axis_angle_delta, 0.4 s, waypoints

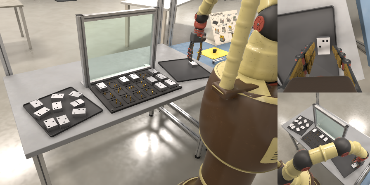R 676 -137 65, 0 0 -100, -7 -100 0, 52. Base. Camera -526 680 648, 80 -28 -54, -31 -95 4

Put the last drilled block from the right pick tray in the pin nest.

position: -0.1 0.1 -1.8; rotation: 0.08 0.28 0.96 0.2
base: 0.0 0.0 0.0
